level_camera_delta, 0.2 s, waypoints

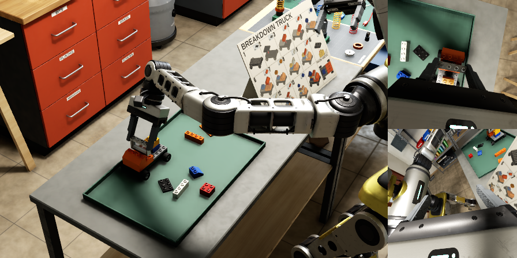R 411 818 1507, -38 48 -79, -71 40 58, 110. L -163 1045 1255, -27 89 -38, -81 1 59, 63. Base. Camera 1989, -1 62 78, 100 1 0

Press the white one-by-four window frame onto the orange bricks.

R500500500 L501504500500500500487 B500500500
